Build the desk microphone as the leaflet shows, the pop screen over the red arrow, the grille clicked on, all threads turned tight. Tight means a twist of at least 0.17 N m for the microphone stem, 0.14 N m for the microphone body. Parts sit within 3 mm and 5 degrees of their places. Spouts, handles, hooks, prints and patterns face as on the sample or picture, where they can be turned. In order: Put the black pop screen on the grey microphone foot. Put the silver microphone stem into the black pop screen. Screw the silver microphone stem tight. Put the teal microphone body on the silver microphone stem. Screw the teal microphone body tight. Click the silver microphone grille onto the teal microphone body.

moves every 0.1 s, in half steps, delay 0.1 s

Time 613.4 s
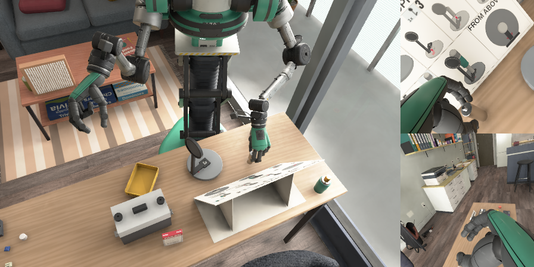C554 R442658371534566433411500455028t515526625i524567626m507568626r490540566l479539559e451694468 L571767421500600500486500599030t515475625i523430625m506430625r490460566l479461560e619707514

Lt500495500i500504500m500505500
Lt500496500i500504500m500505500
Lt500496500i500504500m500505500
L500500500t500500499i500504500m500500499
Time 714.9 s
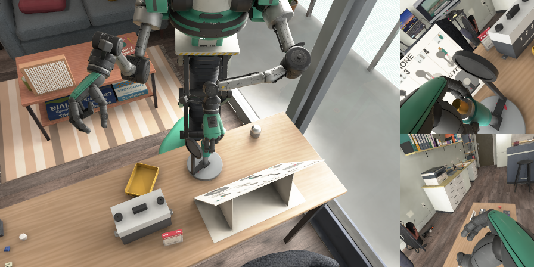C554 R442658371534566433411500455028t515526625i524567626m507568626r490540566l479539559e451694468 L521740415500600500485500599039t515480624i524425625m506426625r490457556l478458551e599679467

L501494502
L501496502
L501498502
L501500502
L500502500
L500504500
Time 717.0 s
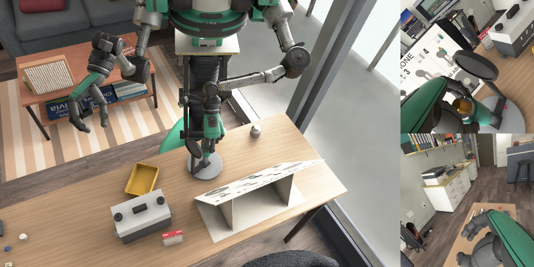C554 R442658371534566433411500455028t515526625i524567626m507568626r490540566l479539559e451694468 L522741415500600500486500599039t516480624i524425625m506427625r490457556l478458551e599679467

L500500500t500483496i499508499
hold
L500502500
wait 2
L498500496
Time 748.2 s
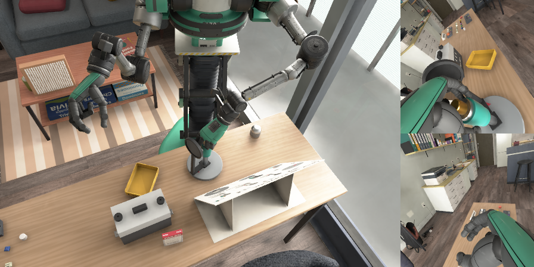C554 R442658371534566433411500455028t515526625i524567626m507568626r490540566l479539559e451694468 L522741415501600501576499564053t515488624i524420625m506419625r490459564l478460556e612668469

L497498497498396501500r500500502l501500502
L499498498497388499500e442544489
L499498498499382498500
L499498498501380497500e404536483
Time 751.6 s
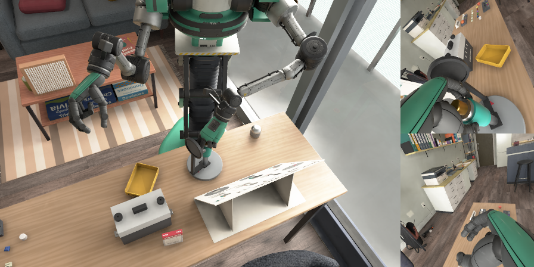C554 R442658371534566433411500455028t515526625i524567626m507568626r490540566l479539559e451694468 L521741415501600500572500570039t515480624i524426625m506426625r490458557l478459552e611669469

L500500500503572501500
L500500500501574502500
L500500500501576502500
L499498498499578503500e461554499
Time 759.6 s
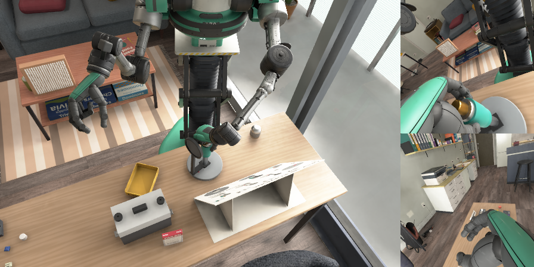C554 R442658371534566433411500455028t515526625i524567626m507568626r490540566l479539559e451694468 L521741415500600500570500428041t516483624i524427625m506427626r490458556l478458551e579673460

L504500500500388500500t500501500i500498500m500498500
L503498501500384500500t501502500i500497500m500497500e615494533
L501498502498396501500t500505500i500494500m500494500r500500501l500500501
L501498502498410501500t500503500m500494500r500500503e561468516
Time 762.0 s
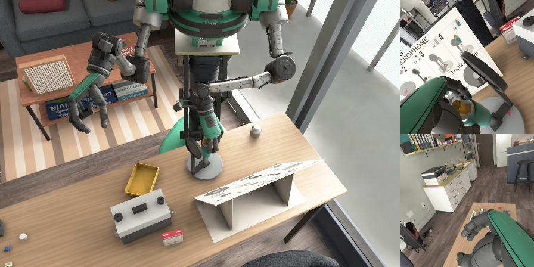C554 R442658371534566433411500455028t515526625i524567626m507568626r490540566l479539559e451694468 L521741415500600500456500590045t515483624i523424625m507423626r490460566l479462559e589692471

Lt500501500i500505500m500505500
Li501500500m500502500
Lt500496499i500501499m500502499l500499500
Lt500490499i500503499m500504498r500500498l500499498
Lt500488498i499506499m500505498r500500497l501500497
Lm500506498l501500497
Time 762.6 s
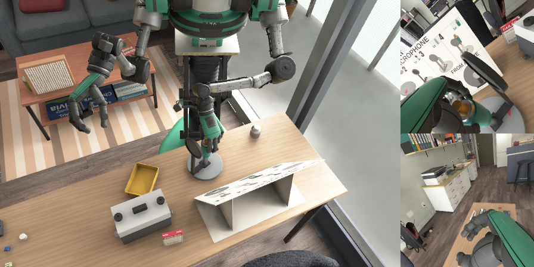C554 R442658371534566433411500455028t515526625i524567626m507568626r490540566l479539559e451694468 L521741415500600500455500590041t515482624i524426625m506426625r490460565l479461559e589692471

L500500500500524500500t500489498i499506499r500500497l501499498
L500500500500568500500r500500497l500500498e564478504
L500500500500604500500m500506499r500500497l500500498
L501500502500618500500
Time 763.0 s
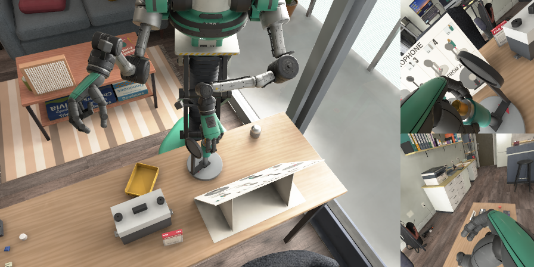C554 R442658371534566433411500455028t515526625i524567626m507568626r490540566l479539559e451694468 L521741415500600500474500597040t515482624i523427625m506426625r490460562l479460555e594690472

L501500502500618500500r500500497l500499498e579454509
L499500503501616502500
L499502503501610502500e536440488
L501502502501598502500r499499498l500499498
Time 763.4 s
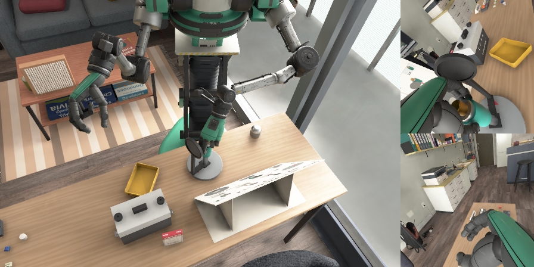C554 R442658371534566433411500455028t515526625i524567626m507568626r490540566l479539559e451694468 L521741415501600500553499585040t515481624i523427625m506426625r491460558l479460553e609681473

L501500502501588502500
L500500500501584502500
L500500500501586502500t501489499r500498499l500499500
L500500500501590502500
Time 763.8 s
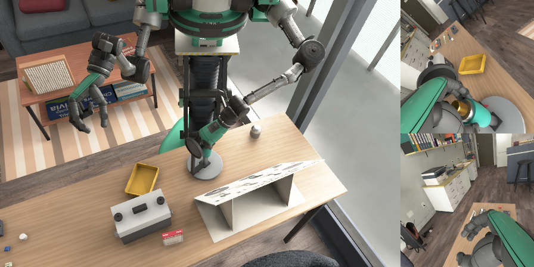C554 R442658371534566433411500455028t515526625i524567626m507568626r490540566l479539559e451694468 L521741415501600500593499536040t515481624i523427625m506426625r490459557l478459551e610674470

L500500500501600502500
L498502501501610502500
L498502501499618503500
L498502501499614503500
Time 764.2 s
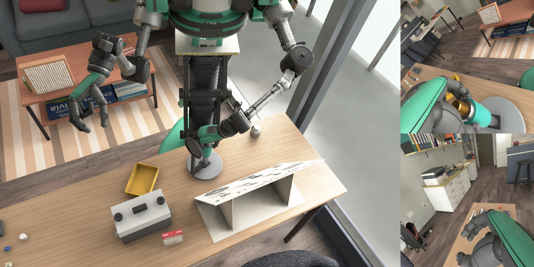C554 R442658371534566433411500455028t515526625i524567626m507568626r490540566l479539559e451694468 L521741415500600500595500469040t516481624i524427625m506426625r490457556l478458551e597677465

L498500501500578500500
hold
L499500503499508498500
Lt497488498
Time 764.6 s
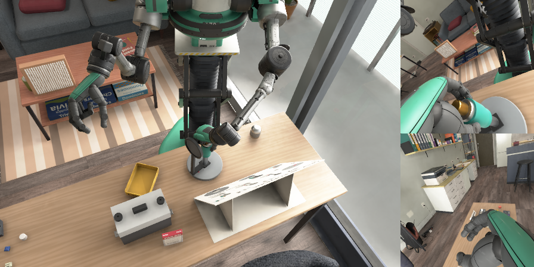C554 R442658371534566433411500455028t515526625i524567626m507568626r490540566l479539559e451694468 L521741415500600500565500424040t517482625i524427625m506427625r490457556l478458551e578675461

Lt498490499i500504500m500504499
L498502501500496500500t500496500i500501500m500502500
L499502498500488500500t501500500i500499500m500499500e513496499
L499502498499454498500t501501500i500498500
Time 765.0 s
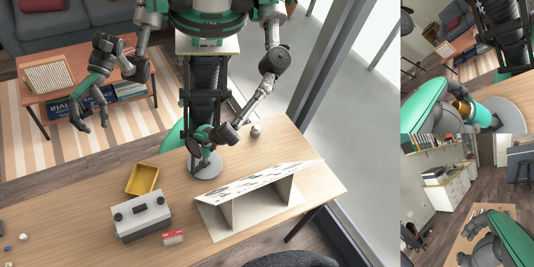C554 R442658371534566433411500455028t515526625i524567626m507568626r490540566l479539559e451694468 L521741415500600500565500424041t516483625i524427625m507427626r490457556l478458551e578675461

L502500499499414498500t501501500i500498500m500498500
L505500502500388500500t501502500i500497500m500497500e632514533
L505498502500384500500t501504500i500495500m500493500r500500501l500500501
L502498504500392500500t499503500i500495500r500500503l501502503
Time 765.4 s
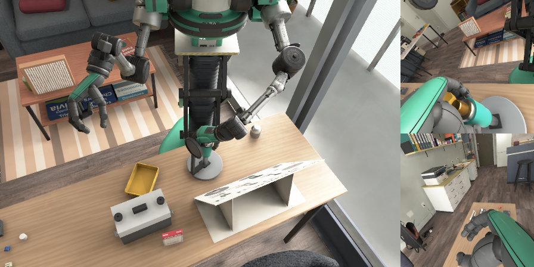C554 R442658371534566433411500455028t515526625i524567626m507568626r490540566l479539559e451694468 L521741415501600500593499464045t517485625i524425625m507425626r490457556l478458551e595676464

L499498503500404500500r500501503l501503504
L496498502498410501500r500502506l500501504e549492521
L498498501498414501500r500501504l500500503e532522526
L499498503499414503500t499500500r500500504l500500503e515558537
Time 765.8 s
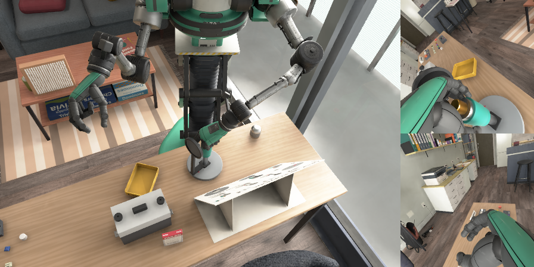C554 R442658371534566433411500455028t515526625i524567626m507568626r490540566l479539559e451694468 L522741415501600500594499533053t516488625i524420625m507419626r490459560l478460555e610674470

L502498499500406500500r500500502e493582542
L502498499500392500500r500500502l500500502
L499498498499384498500r500500502
L498496496497382499500l501500501
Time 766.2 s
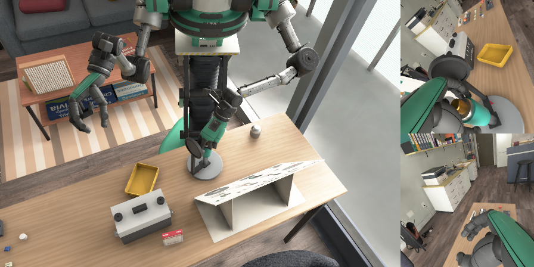C554 R442658371534566433411500455028t515526625i524567626m507568626r490540566l479539559e451694468 L521742416500600501555499584053t515488625i524420625m507419626r490459564l478460558e609688477

L497500499499382498500r500501501
L500502500502380499500e399530489
L499500503501406497500
L499498503500450496500
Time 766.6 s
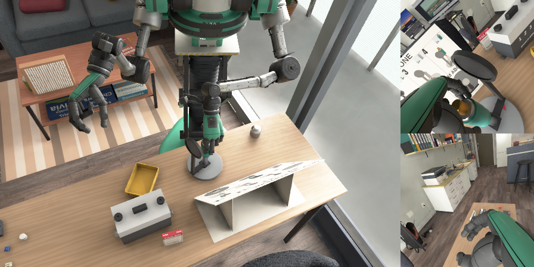C554 R442658371534566433411500455028t515526625i524567626m507568626r490540566l479539559e451694468 L521741415499600500476499597053t515488625i524420625m507419626r490460566l479460559e593697477

L502502504501484497500
hold
hold
Lt500495500i500505500m500505500
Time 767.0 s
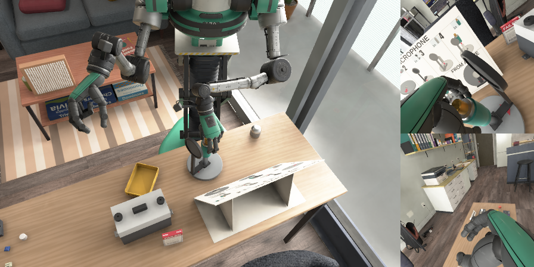C554 R442658371534566433411500455028t515526625i524567626m507568626r490540566l479539559e451694468 L521741416500600500455500589053t515488625i524420625m507419626r490460566l479460559e587697476

hold
Li500505500m500505500
Lt500496500i500505500m500505500
Lt500495500i499500500m500506500
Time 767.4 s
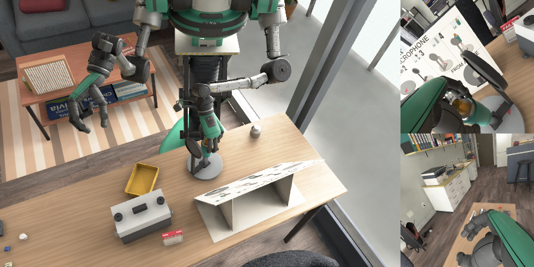C554 R442658371534566433411500455028t515526625i524567626m507568626r490540566l479539559e451694468 L521741416500600500455500589045t515484625i524424625m506424626r490460566l479460559e587697476

Li500499500m500501500
Lt500497499i500502500m500502499
Lt500493498i500505499m500504498r500500498l500500499
Lt500492498i499506499m500506498r500500497l500500497
Lr500500497
L500498500500526500500t501491499m500506499r500500497l501500498e526490496
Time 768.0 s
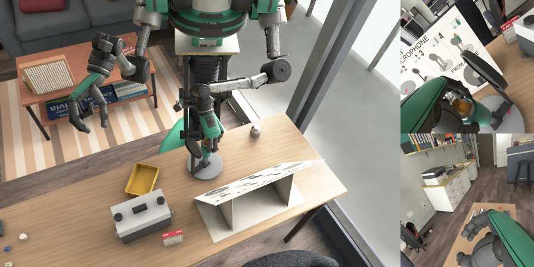C554 R442658371534566433411500455028t515526625i524567626m507568626r490540566l479539559e451694468 L521741416500600500455500589040t515481624i524425625m507426625r490460564l479460558e587697476

L500498500500570500500t501490499i500506500r500500497l501499498
L500498500500604500500t501489498i500506499m500507498r500500497l501499498
L500498500498616501500r500500497l500500498e594460507
L500500500499616503500r500499497l500500498
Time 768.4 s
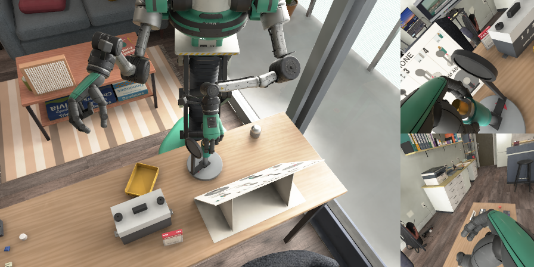C554 R442658371534566433411500455028t515526625i524567626m507568626r490540566l479539559e451694468 L521741415501600501495499600040t515480624i524426625m507426625r490460561l479459555e598694476

L499500503501616502500l500500498
L499500503501610502500e539442484
L499500503501602502500r499499498l500499498
L501500502501594502500
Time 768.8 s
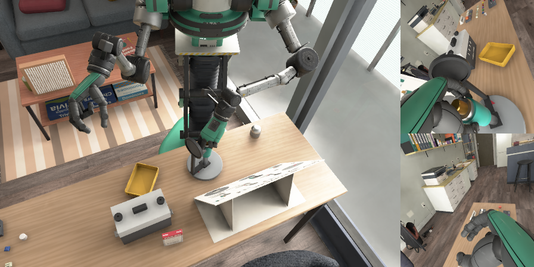C554 R442658371534566433411500455028t515526625i524567626m507568626r490540566l479539559e451694468 L521741415501600500568499573039t514480624i524426625m506426625r490459558l479460552e610684475

L500500500501590502500
L500500500501590502500r500498499
L498498501501596502500
L498500501501606502500
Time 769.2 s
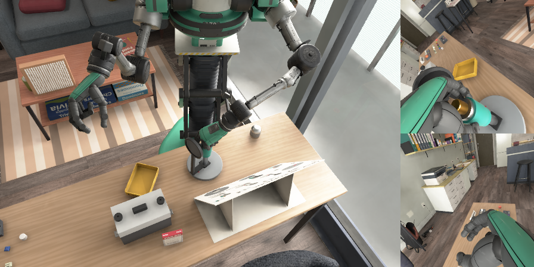C554 R442658371534566433411500455028t515526625i524567626m507568626r490540566l479539559e451694468 L521741415501600500598499518039t515480624i524426625m506426625r490458556l478458551e607679471

L498500501501614502500
L498500501499618503500
L498500501499606503500
L499498503500564500500
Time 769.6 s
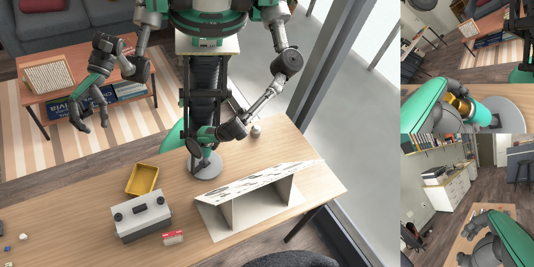C554 R442658371534566433411500455028t515526625i524567626m507568626r490540566l479539559e451694468 L521741415500600500583500445039t515481624i524426625m507426625r490457556l478458551e587678464

hold
Lm500504499
hold
Lt500492499i499503500m500503499
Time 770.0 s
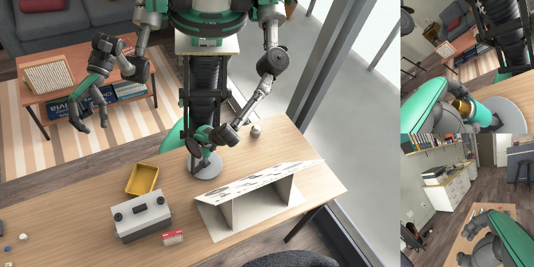C554 R442658371534566433411500455028t515526625i524567626m507568626r490540566l479539559e451694468 L521741415500600501564501424040t516481624i524426625m507427625r490457556l478458551e577676461

L500500500499496498500t501498500i500501500m500501500
L503500501499480498500t501501500i500499500m500499500
L503500501497440499500t500501500i500498500m500499500e586514510
L504500500497404499500t501501500i500497500m500498500
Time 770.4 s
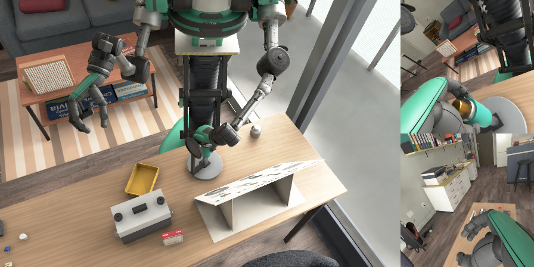C554 R442658371534566433411500455028t515526625i524567626m507568626r490540566l479539559e451694468 L521741415500600501568500427042t515483624i524426625m507426625r490457556l478458551e578676462

L505500502500386500500t501502500i500497500m500497500
L503498503501384502500t500504500i500496500m500494500r500501502l500501501
L501498502500392500500i500496500m500495500r500503503l501503503e588496536
L499498503498400501500r500501505l500502505
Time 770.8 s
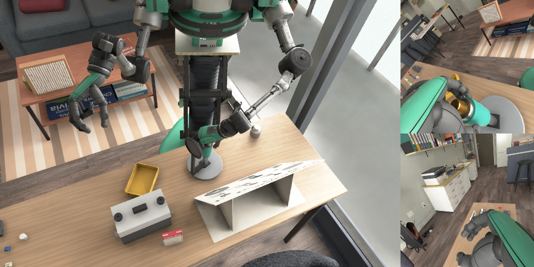C554 R442658371534566433411500455028t515526625i524567626m507568626r490540566l479539559e451694468 L522742415501600500599499490048t516485624i524422625m507422625r490457556l478459551e602680468

L498498501498406501500r500501503e541516531
L498498501498406501500r500499505l500500502
L500500500500404500500r500501505l501500502
L499498498498396501500
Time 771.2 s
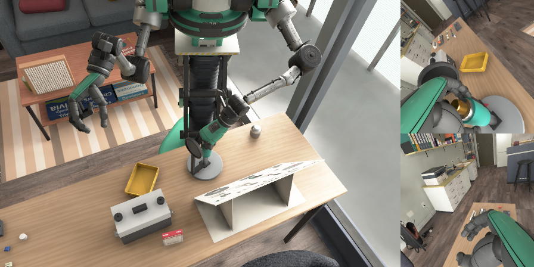C554 R442658371534566433411500455028t515526625i524567626m507568626r490540566l479539559e451694468 L521742416501600501584499554053t516487624i524419625m507419625r490459561l478461556e611682474

L497498499498390501500r500500502l501500502
L497498499498384501500r500500501l500500502
L499498498500382500500
L500500500502382499500
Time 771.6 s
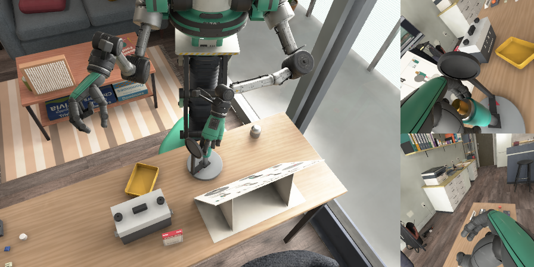C554 R442658371534566433411500455028t515526625i524567626m507568626r490540566l479539559e451694468 L521741416500600500525500597053t516487624i524419625m507419625r490459566l479461558e605691477

L500502500501392497500l500500501
L499502503500432496500
L499500503501472497500
hold
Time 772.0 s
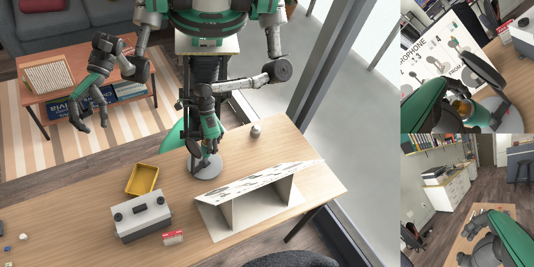C554 R442658371534566433411500455028t515526625i524567626m507568626r490540566l479539559e451694468 L521741415499600499458500591053t516487624i524419625m507419625r490460566l478461559e588698476

L503500501
hold
hold
hold
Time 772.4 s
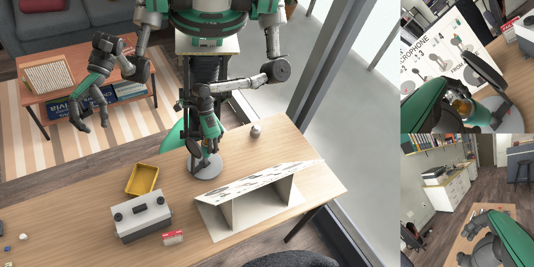C554 R442658371534566433411500455028t515526625i524567626m507568626r490540566l479539559e451694468 L521741415500600500455500589053t516487624i524419625m507419625r490460566l478461560e587698476

L503500501
L503500501
hold
hold
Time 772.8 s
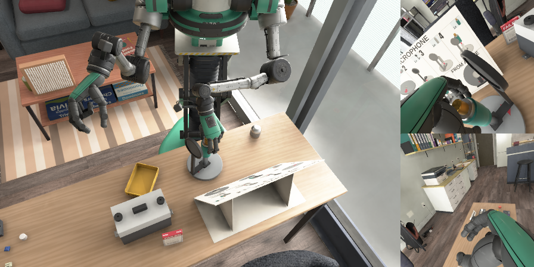C554 R442658371534566433411500455028t515526625i524567626m507568626r490540566l479539559e451694468 L521741415500600500455500589053t516487624i524419625m507419625r490460566l478461560e587698476

Lt499499500i500501500m500501500
Lt499495500i500505500m500505500
Lt500495500
Lt500495500i500505500m500505500
Lt500496500i500505500m500505500
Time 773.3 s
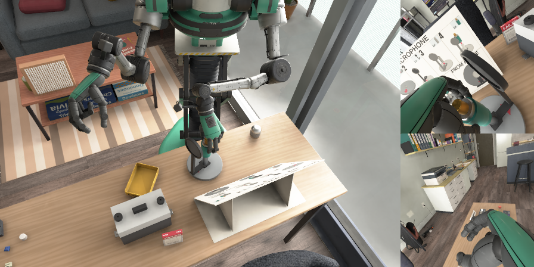C554 R442658371534566433411500455028t515526625i524567626m507568626r490540566l479539559e451694468 L521741416500600500455500589045t515483624i524424625m507423625r490460566l478461560e587698476

Lt500496500i500505500m500505500
Lt500501500i499500500m500501500
Lt500496499i499502499m500502499r500500499l501500499
Lt501491498i499504499m500503498r500500497l501500497
Lt501488498i500506499m500505498
Lr500500497l501500497
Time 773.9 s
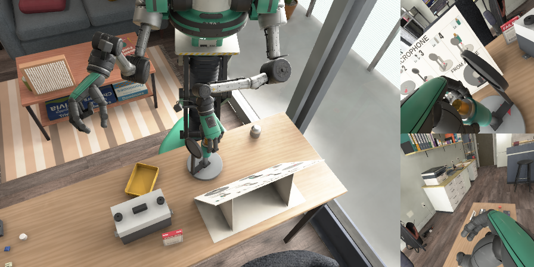C554 R442658371534566433411500455028t515526625i524567626m507568626r490540566l479539559e451694468 L521741415500600500455500589040t515481624i524425625m507426625r490460565l479461558e587698476

L500498500500530500500m499506499r500500497l501500497e531488496
L499498498500574500500i499506499
L502498499500606500500m500506499r500500497l500500498
L502498499498616501500l500500498e594460507
